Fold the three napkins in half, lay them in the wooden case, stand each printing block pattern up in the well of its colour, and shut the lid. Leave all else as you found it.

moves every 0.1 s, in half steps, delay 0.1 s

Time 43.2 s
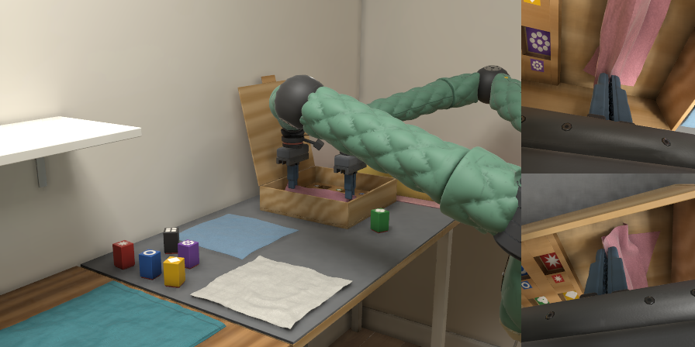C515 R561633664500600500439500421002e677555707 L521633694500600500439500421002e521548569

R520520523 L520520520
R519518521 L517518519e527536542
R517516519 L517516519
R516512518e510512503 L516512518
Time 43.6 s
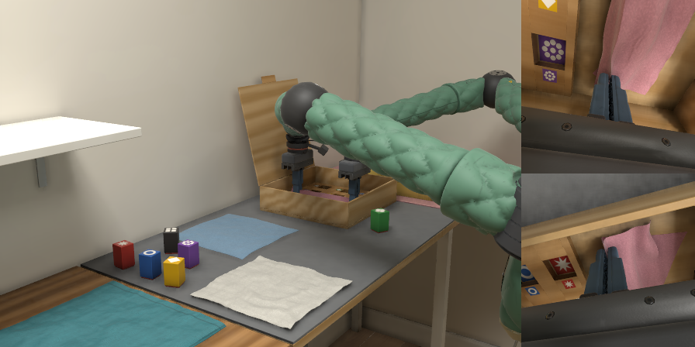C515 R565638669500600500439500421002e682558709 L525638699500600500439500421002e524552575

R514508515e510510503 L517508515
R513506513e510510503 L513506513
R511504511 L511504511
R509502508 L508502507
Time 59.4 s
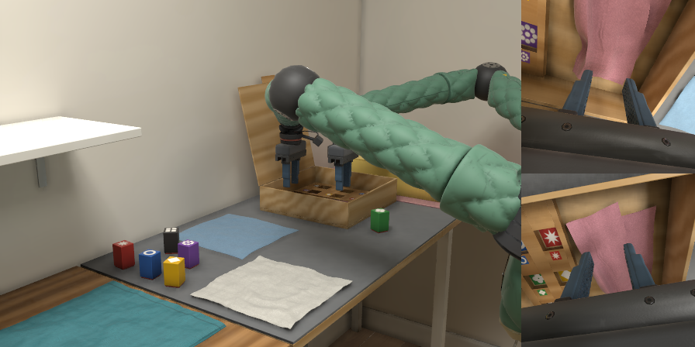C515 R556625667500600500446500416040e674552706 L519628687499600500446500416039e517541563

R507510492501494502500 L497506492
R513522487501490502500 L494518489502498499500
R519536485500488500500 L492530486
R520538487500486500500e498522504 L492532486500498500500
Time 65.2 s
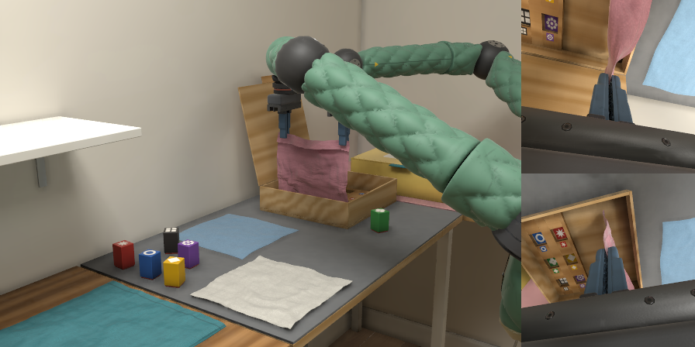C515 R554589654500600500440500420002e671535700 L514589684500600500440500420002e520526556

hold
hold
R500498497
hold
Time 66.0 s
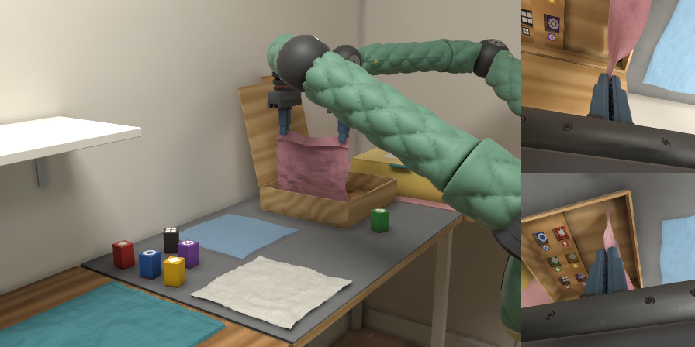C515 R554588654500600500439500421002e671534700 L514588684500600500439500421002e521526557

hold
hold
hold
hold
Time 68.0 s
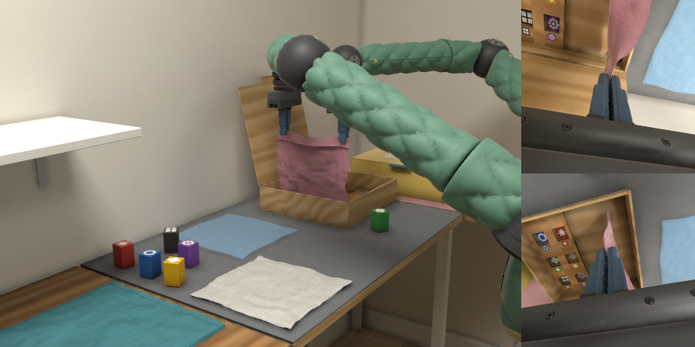C515 R554588654500600500439500421002e671534700 L514588684500600500439500421002e521526557

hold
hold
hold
R496496491 L494496489
R491498482 L489498483
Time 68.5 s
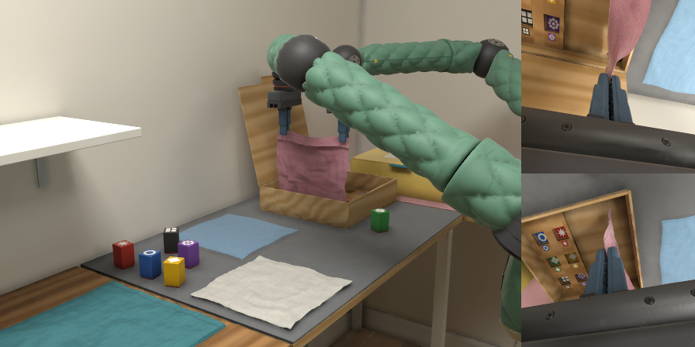C515 R553588654500600500439500421002e670534700 L514588684500600500439500421002e521525556

R487498477e476498495 L484498479
R486500475 L483500478
R486500475 L483500478
R489502479 L485500481
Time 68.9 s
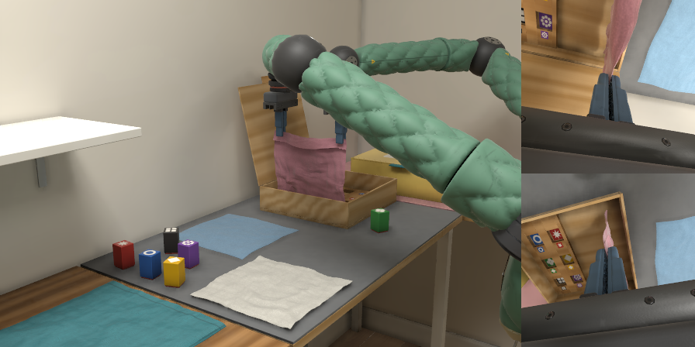C515 R551588650500600500439501421002e667532698 L511588680500600500439500421002e519525553

R492502483 L489502486
R496502488 L494504489
R501508494 L499508496
R503514500 L503512500
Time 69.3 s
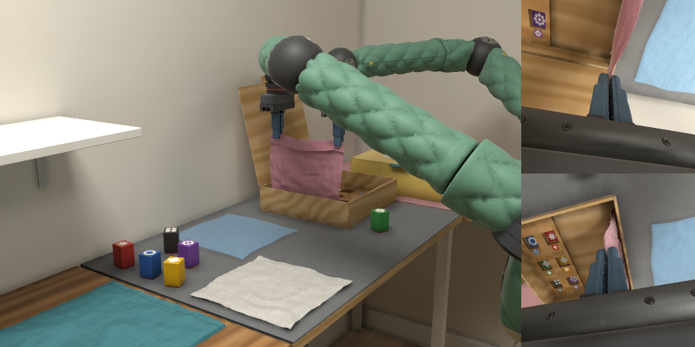C515 R549589647500600500439500421002e665532698 L509590678500600500439500421002e517526551

R506520505 L506518505
R509522508 L509522508
R513524513e507518510 L513524513e509526531
R516526518e513520510 L516526518e512528536
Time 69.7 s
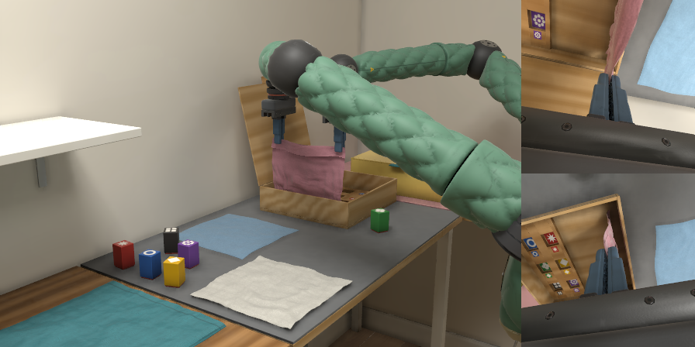C515 R551594649500600500439500421002e665535699 L510594680500600500439500421002e517528552

R521526521e517524512 L521526521e513532540
R523528523e519530515 L524528525e516536543
R522528526e522530516 L522528526
R523530527e521530514 L523530527
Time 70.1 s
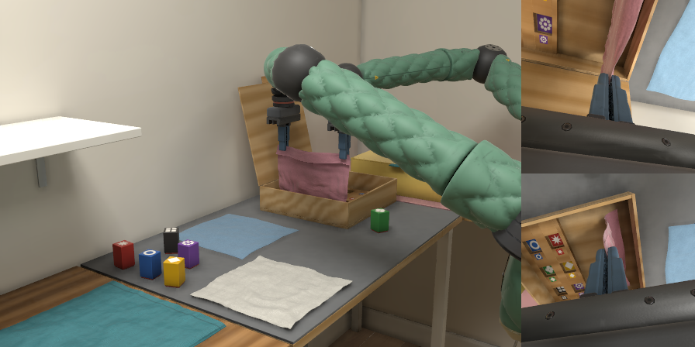C515 R555601654500600500439500421002e671538701 L514601685500600500439500421002e519530558

R525530529e523528513 L523530527
R525530529e523530513 L525532529
R525532529e523532513 L528534529
R525534529e523534513 L525532529
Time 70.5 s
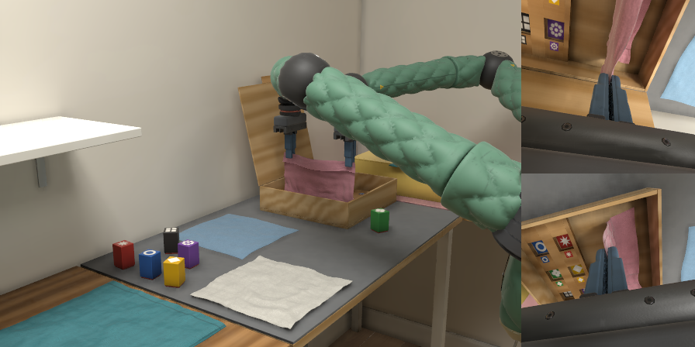C515 R560608661500600500439500421002e677543704 L519608692500600499439500421002e522535565

R523534527e524530512 L525532529
R523530527e523528510 L522530526
R521526524e519524508 L521528521
R520524523e516524508 L517526519
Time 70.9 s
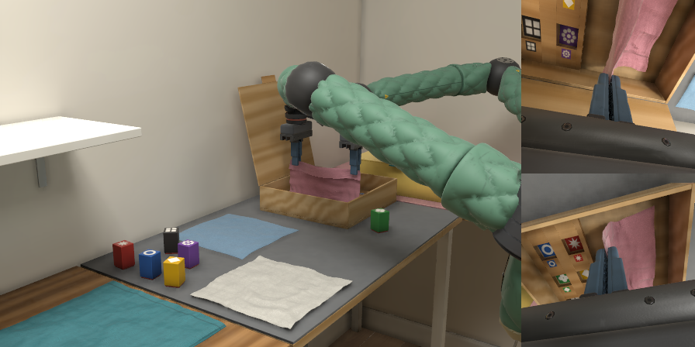C515 R565615668500600500439500421002e683548706 L524615698500600499439500421002e526540571

R516524518e513522507 L517524519
R515522516 L516522518
R513516513 L513516513
R510510510 L509510508
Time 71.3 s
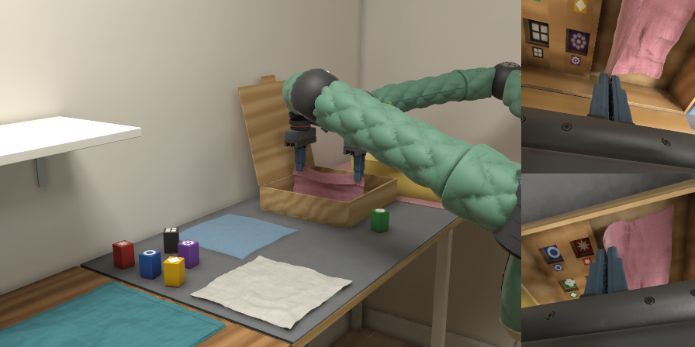C515 R569621672500600500439500421002e689552707 L528621703500600500439500421002e530545577

R505504504 L507504502
hold
hold
hold
L500496497
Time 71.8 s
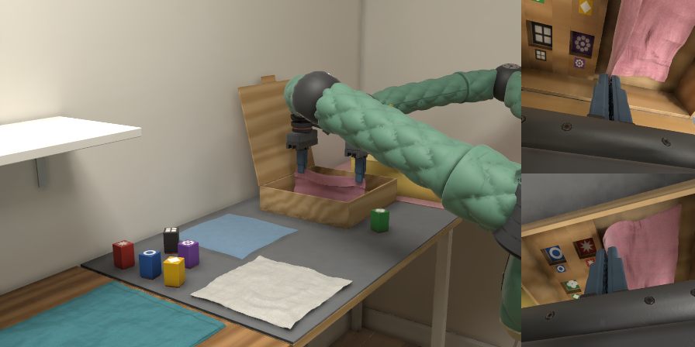C515 R569622673500600500439500421002e689553707 L528622704500600500439500421002e530546578

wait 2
R497498492 L498498494
R493500488 L494500489
R489502483 L491502484
R487504480 L488504481
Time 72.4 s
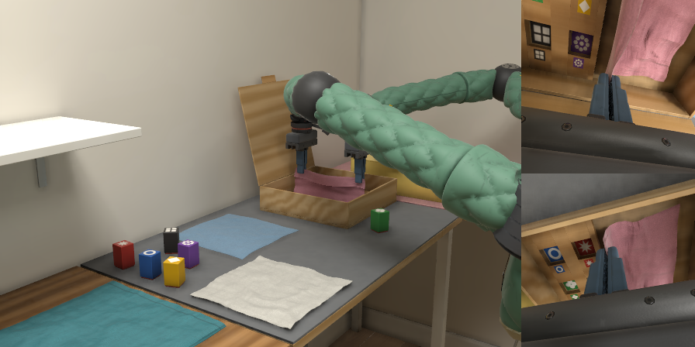C515 R569623672500600500439500421002e688553707 L528623703500600500439500421002e529546577

R483506475 L487506480
R482510473 L485508477
R481514472e464502500 L481514472
R478520469e459504499 L478518469
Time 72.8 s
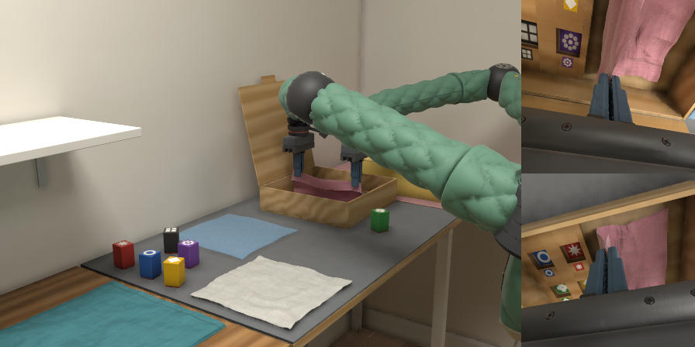C515 R565625667500600500439500421002e682552707 L524625699500600500439500421002e525546573

R476524465e457508500 L479524466
R477528467e457512500 L477526467
R481524472e462510499 L481526472
R485522477 L485522477
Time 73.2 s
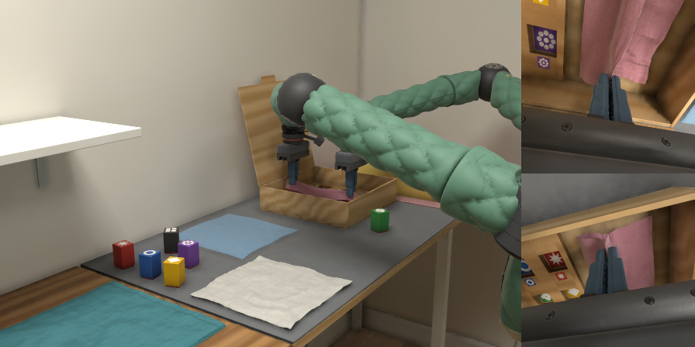C515 R560630662500600500439501421002e676552707 L521630694500600500439500421002e521546569

R487520480 L488518481
R489518483 L489516483
R492516486 L491516484
R494516489 L493516488
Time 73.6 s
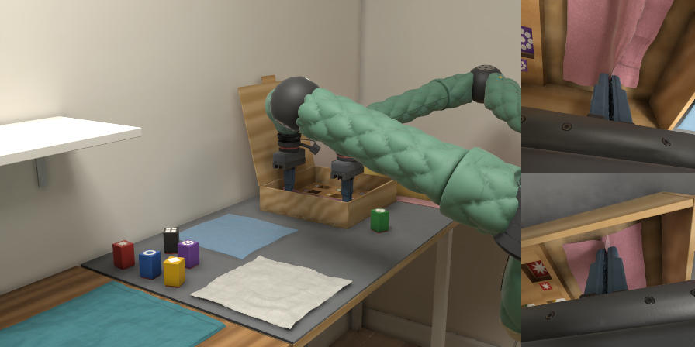C515 R557635658500600500439501421002e671554706 L517635690500600500439500421002e517548566

R497516492 L498516494
R500516497 L503516498
R503512500 L504512499
R503508500 L502508499
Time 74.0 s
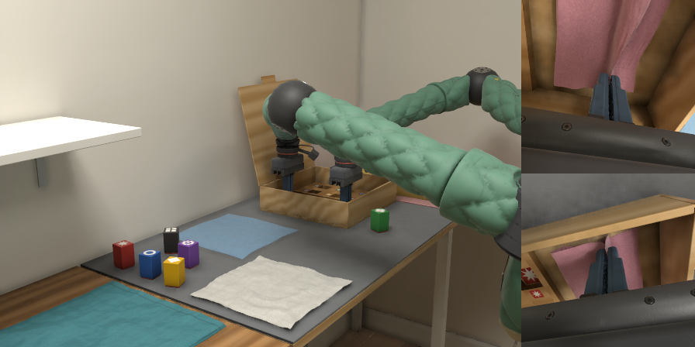C515 R557639657500600500439500421002e669555707 L517639689500600500439500421002e516550566

L502502499
L500500497
R500498497
hold
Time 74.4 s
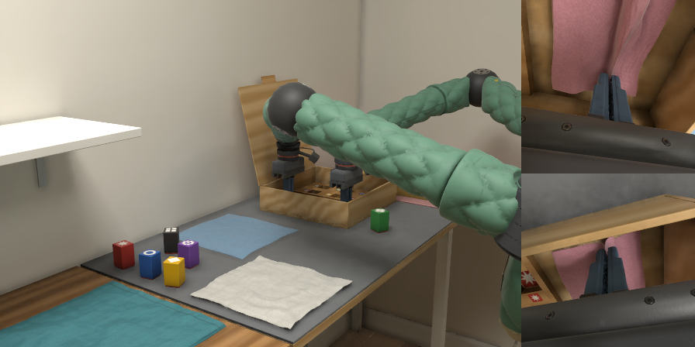C515 R557641657500600500439500421002e669556707 L517641689500600500439500421002e516551566

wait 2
R502498499 L502496499
R502500499 L503498500
R503502500 L503502500e511518521
R503504500 L503504500
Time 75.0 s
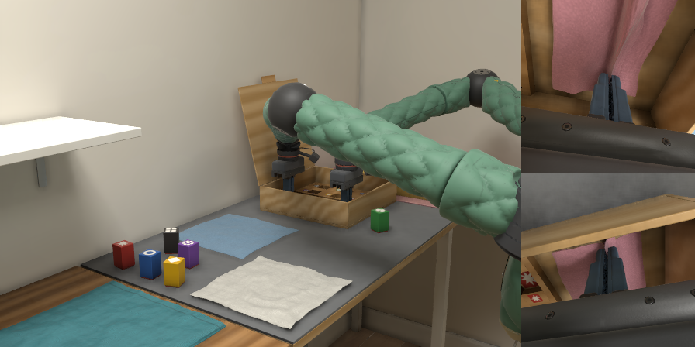C515 R557641657500600500439500421002e669557707 L517641689500600500439500421002e516551566

R503504500 L504502502
R503504500 L504502502
R503502500 L503502500
R503502500 L502502499
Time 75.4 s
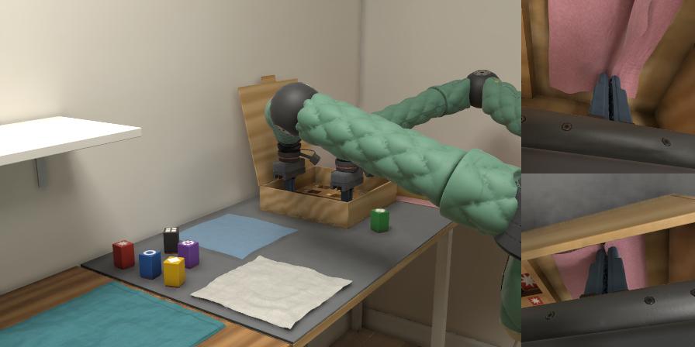C515 R558643658500600500439500421002e670557707 L518643690500600500439500421002e518551568

hold
hold
R500498497500500500507 L500498497500500500507
R499498496 L499498496
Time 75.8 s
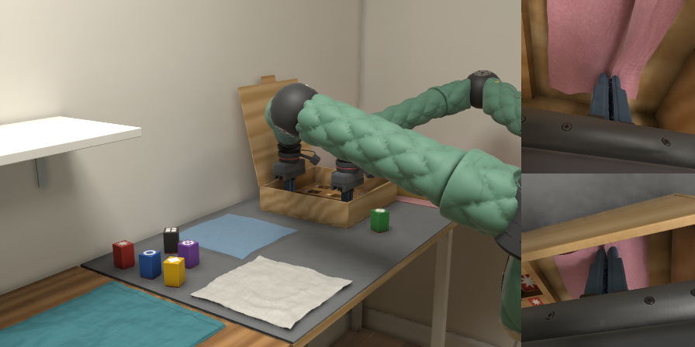C515 R558643658500600500439500421002e670558707 L518643690500600500439500421002e518551568

R497498492500500500510 L498498494500500500511
R496498491 L497498492
R497498492500500500505 L497498492502500499505
R497498492 L496498491
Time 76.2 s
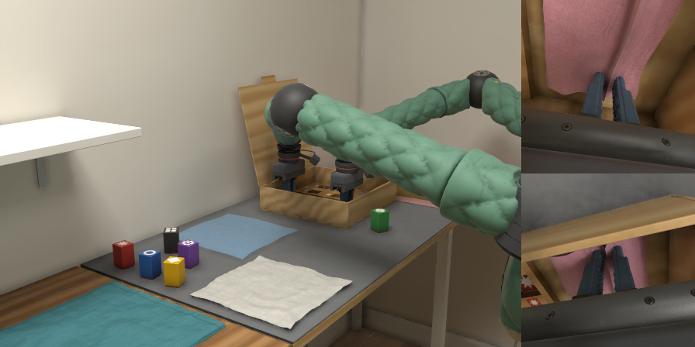C515 R557643658500600500439500421018e669558707 L517643690500600500439500421018e517551567

R497498492500500500505 L496498491500500500505
R497498492e486500498 L497498492
R497498492501500502505 L497498492501500502505
R497498492 L497498492
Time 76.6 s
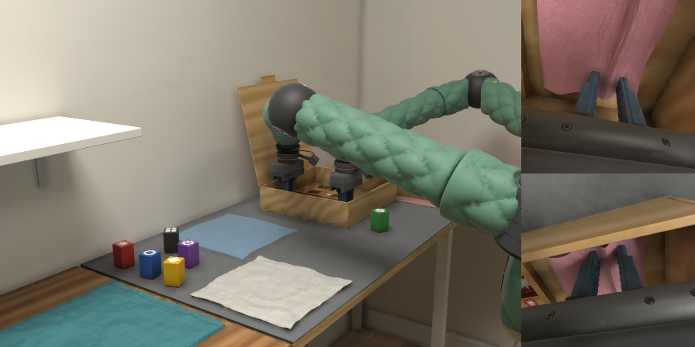C515 R557643657500600500439500421023e668557707 L517643689500600500439500421023e516551566

R498498494500500500505 L497498492500500500505
R498498494 L497498492
R497498492500500500505 L497498492500500500505
R497498492 L497498492
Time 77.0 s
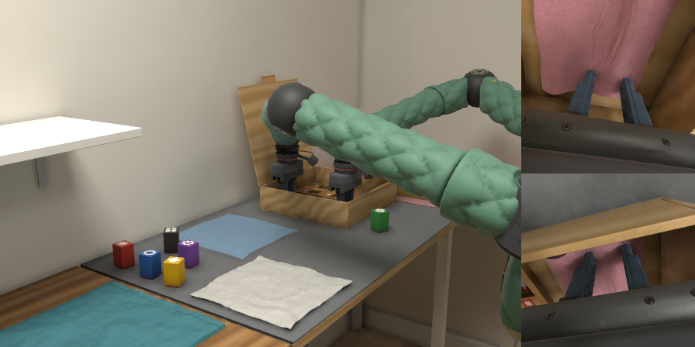C515 R556643656500600500439500421038e666556707 L516643688500600500439500421038e515550565

R497498492 L497498492
hold
hold
hold
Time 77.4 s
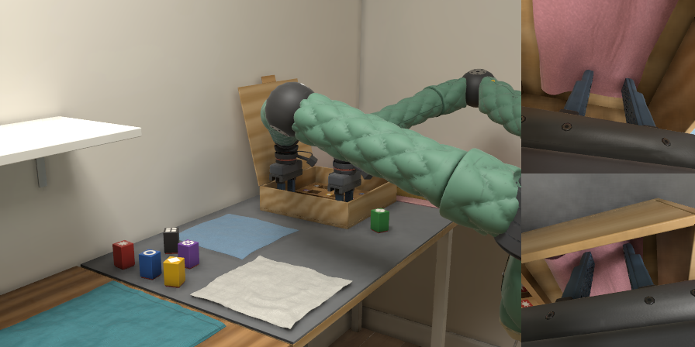C515 R555643655500600500439500421038e666556707 L515643687500600500439500421038e515550564

R500482497500500500503 L500482497500500500503
R500464500 L500466497
R500448500 L500448497
R500438497 L501440494
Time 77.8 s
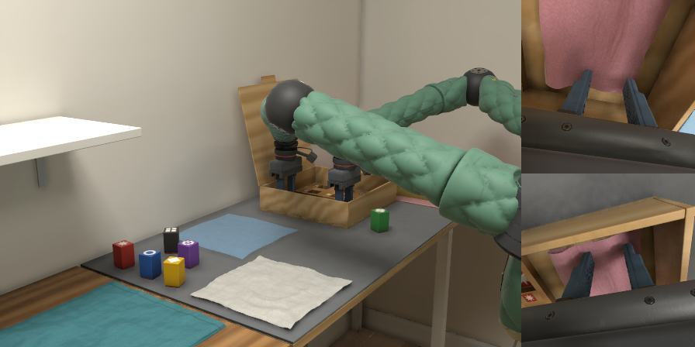C515 R555639655500600500439500421038e666555706 L515639687500600500439500421041e515549564

R495432494e494476492 L497432492
R488432491e487472490 L492430486e507482500
R480434487 L484434479
R473442481 L477440473
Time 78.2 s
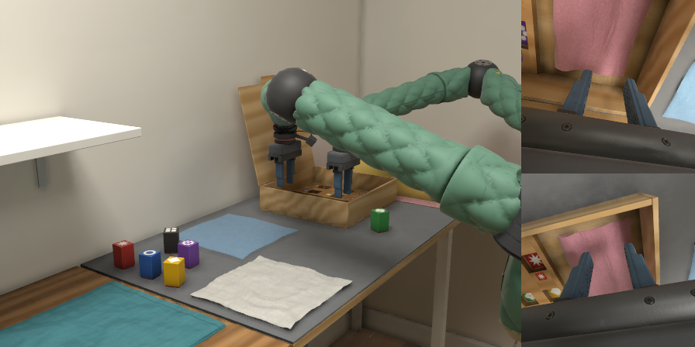C515 R554625654500600500439500421041e667549705 L514626685500600500439500421041e515542561

R460456468 L464456462
R447468457e433486481 L448468452
R429478444e411484472 L431478439
R419482434e396488466 L419482431
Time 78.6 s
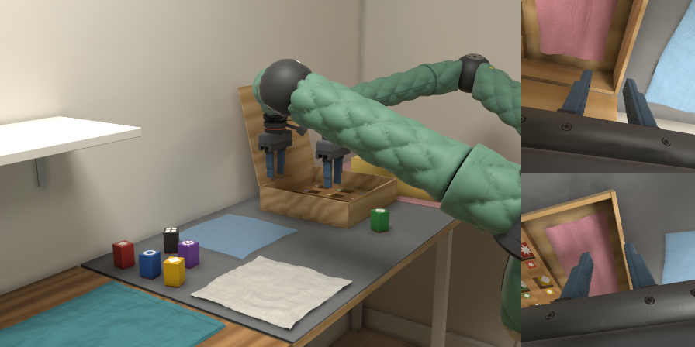C515 R544617648500600500439500421041e659545702 L505617677500600500439500421041e512537553

R414486430e391498463 L414486427
R416490433e396500459 L416490430
R420498438e400506458 L420498435
R421504440e402510457 L420502438
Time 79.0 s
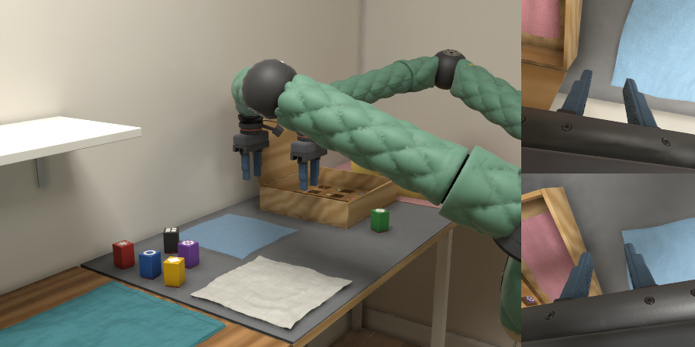C515 R526615634500600500439500421041e639541694 L487616663500600500439500421041e504536540

R419512441e402518454 L421510440
R418516439e402522451 L420516438
R422520444e407526451 L424520440
R430520448e416528453 L433520448
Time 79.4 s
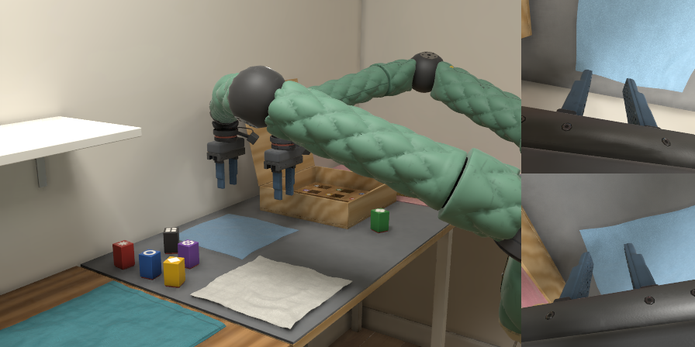C515 R509618621500600500439500421041e619542684 L470619651500600500439500421041e498539529

R443520458e431528460 L446518459
R458512469 L460512470
R479506486 L479504483
R496500495
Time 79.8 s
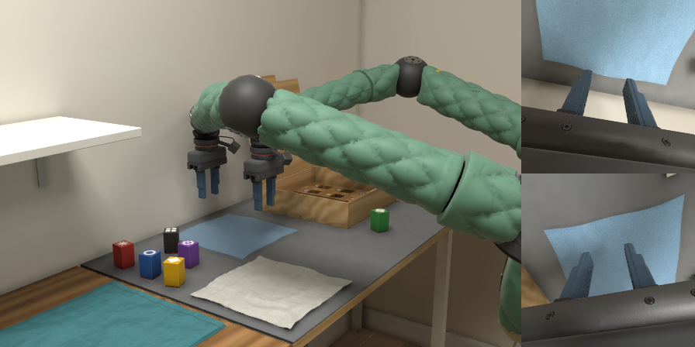C515 R497623613500600500439500421041e606544676 L459623643500600500439500421041e494542522

hold
hold
hold
L502498499
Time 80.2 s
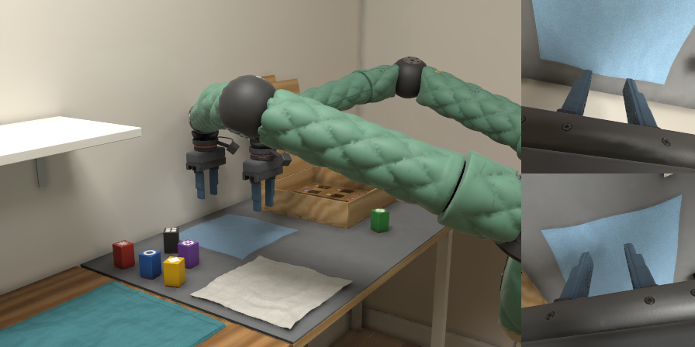C515 R497623613500600500439500421041e606545675 L459623642500600500439500421041e494542522

R502498503 L503498500
L504498502
hold
hold
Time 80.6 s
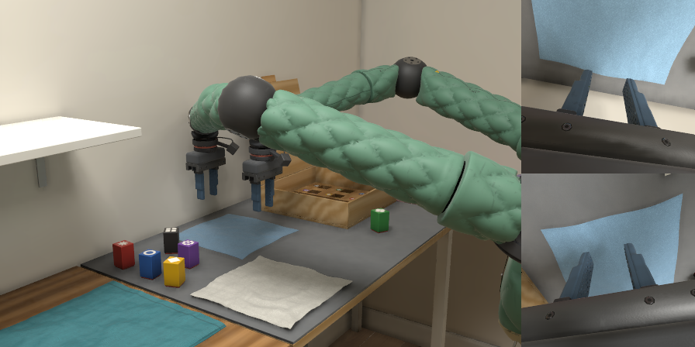C515 R497623614500600500439500421041e606545675 L459623642500600500439500421041e494542522

hold
R502518499 L503518500
R503538498500500500497 L501538502500500500497e498534527
R502556499 L498558501e496542528
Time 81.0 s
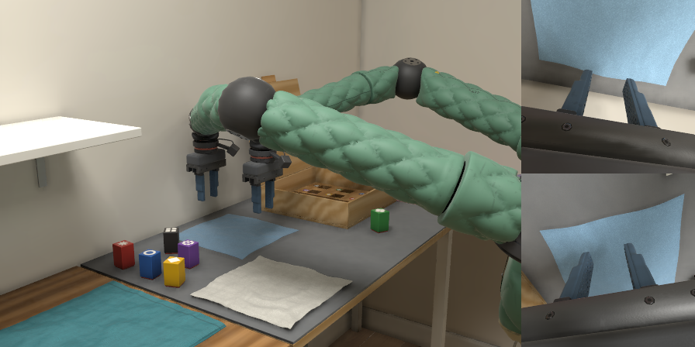C515 R497625614500600500439500421041e605545675 L459626643500600500439500421041e493543522

R502560499 L497560502
R500556497 L500556500
R502546496 L501544502
R503534498 L503532500
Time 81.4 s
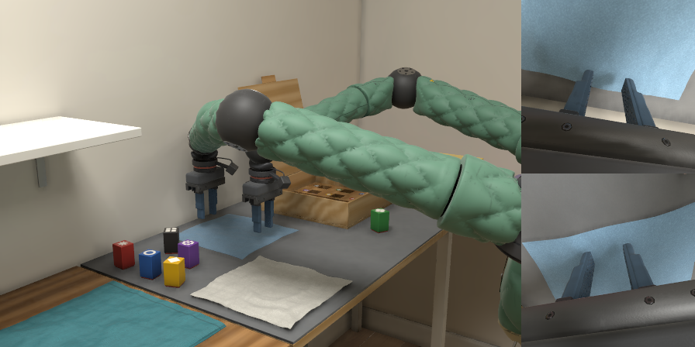C515 R497638613500600500439500421038e603552676 L458638643500600500439500421038e492549524

R504526499e488524497 L503524500
R504518502 L503518500
R501514502 L502514499
R503510500 L502510499
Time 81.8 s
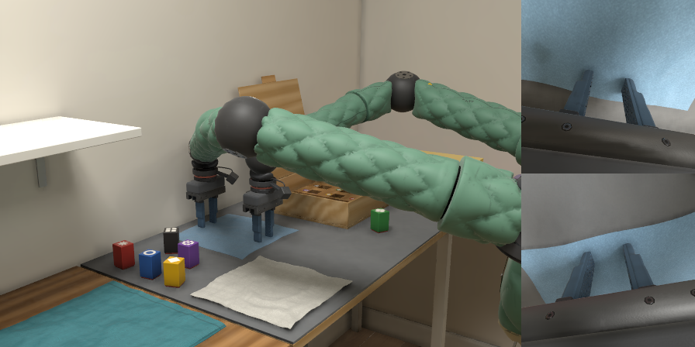C515 R497644613500600500439500421038e602555676 L458644643500600500439500421038e491552525

R502506499 L503506500
hold
R503500500500500500497 L503500500500500500497
L503500500500500500496
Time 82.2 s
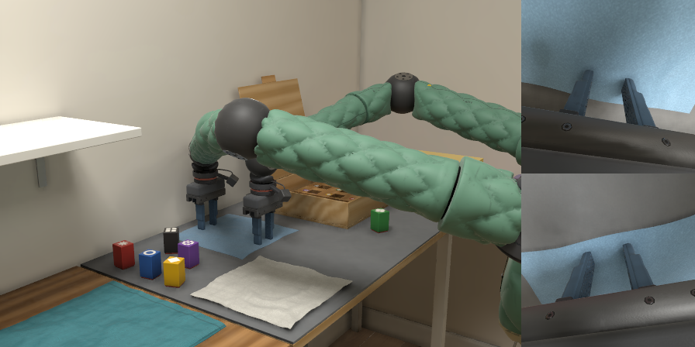C515 R497645613500600500439500421038e602556676 L458645643500600500439500421038e491553525

L503500500500500500510
L503500500500500500503
hold
hold
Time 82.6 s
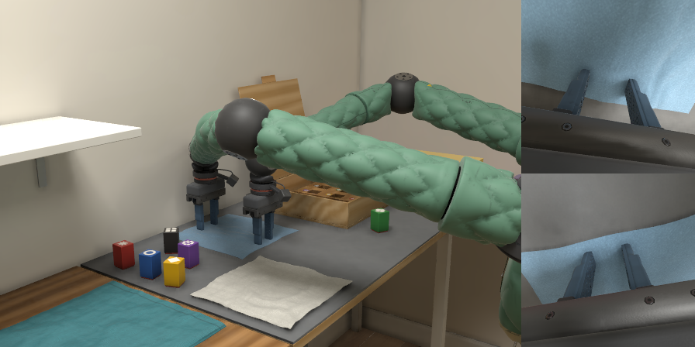C515 R497645613500600500439500421035e602556676 L458645643500600500439500421037e491553525

hold
R503500500500500500503
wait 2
R503500500500500500494 L503500498500500500495
hold
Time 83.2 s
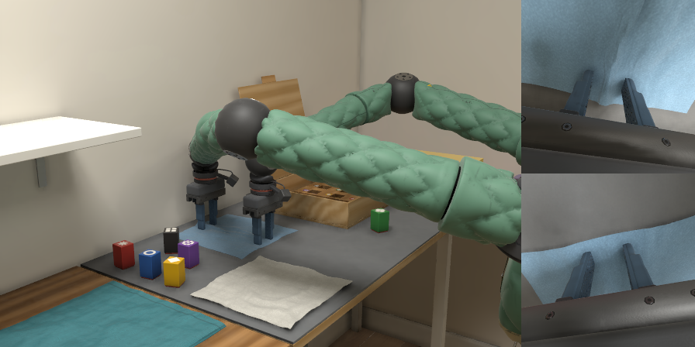C515 R497645613500600500439500421038e602556676 L458645643500600500439500421037e491553525

hold
L503500500
R503500500500500500496 L503500500500500500495
hold
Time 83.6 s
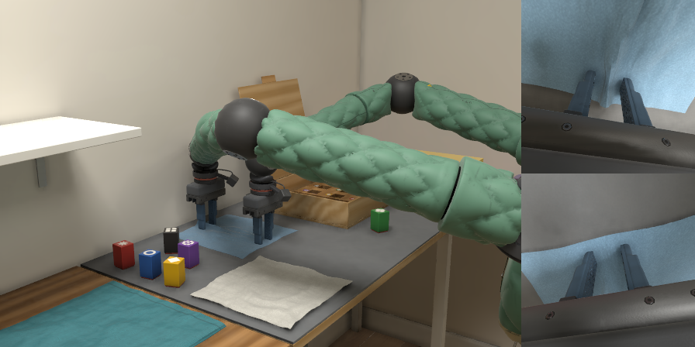C515 R497645613500600500439500421032e602556676 L458645643500600500439500421033e491553525

hold
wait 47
R503500500501500502495 L503500500500500500495
hold
R503500500500500500500
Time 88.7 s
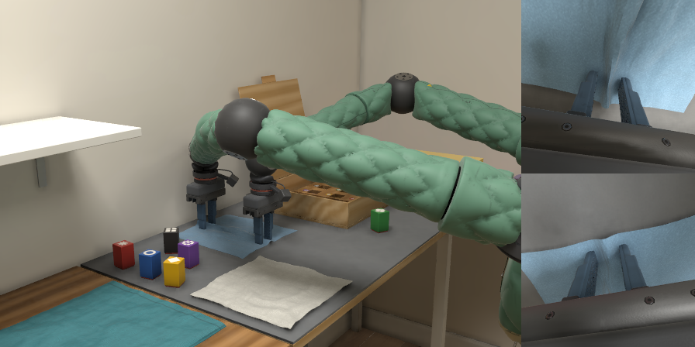C515 R497645613500600500439500421028e602556676 L458645643500600500439500421024e491553525

hold
R502500499500500500495 L502500499500500500495
hold
hold
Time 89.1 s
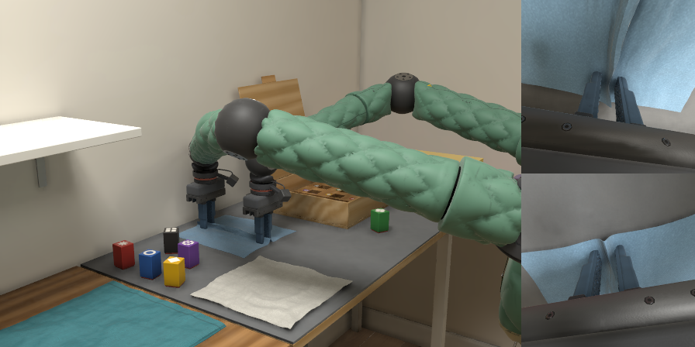C515 R497645613500600500439500421019e602556676 L458645643500600500439500421019e491553525

hold
R503500500500500500495 L503500500500500500496
hold
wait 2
R503500500500500500496 L503500500500500500495
